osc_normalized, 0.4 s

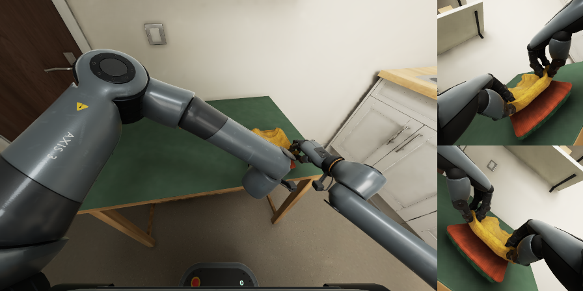R 501 -293 81, 48 14 -87, 84 21 50, 2, tips 12 46 122, 25 61 125, 6 69 124, -14 59 121. L 498 -169 84, 48 -15 -87, -84 21 -50, 4, tips 17 -45 123, 25 -63 126, 6 -67 124, -13 -57 121. Base. Head 0 46. Camera 131 0 521, 70 0 -72, 0 -100 0

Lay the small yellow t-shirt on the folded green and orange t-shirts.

[-0.037, 0.005, -0.042, 0.001, -0.035, 0.000, 1.00, 0.000, 0.000, 0.000, 0.000, 0.000, 0.000, 0.000, 0.000, 0.000, 0.000, 0.000, 0.000, -0.038, 0.002, -0.040, 0.005, -0.036, 0.000, 0.99, 0.000, 0.000, 0.000, 0.000, 0.000, 0.000, 0.000, 0.000, 0.000, 0.000, 0.000, 0.000, 0.000, 0.000, 0.000, 0.000, 0.000]
